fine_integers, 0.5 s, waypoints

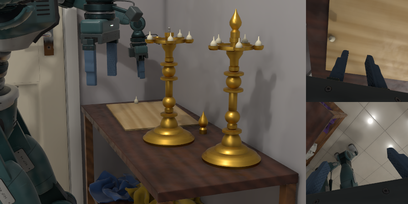R 301 -389 1020, 1 0 -100, -33 -94 -1, 110. L 423 536 863, 6 -1 -100, 15 -99 1, 33. Base. Camera 341 -1462 1199, 6 97 -22, 100 -7 0
30060,-38895,102003,-30921,5258,-71,11000,42282,53610,86306,31217,2317,920,3295,0,0,0

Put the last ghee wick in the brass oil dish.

30059,-38894,102002,-30924,5262,-69,11000,40418,60981,79977,31203,2774,84,3295,-6,12,1
